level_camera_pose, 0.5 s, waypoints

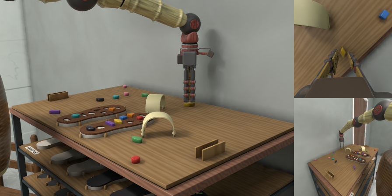R 160 313 1311, 0 100 0, 13 0 99, 34. Base. Camera 369, -1 24 97, 100 3 0
R540578578500600500513500599034 B500500500

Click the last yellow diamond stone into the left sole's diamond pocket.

R540582578500600500514500599015
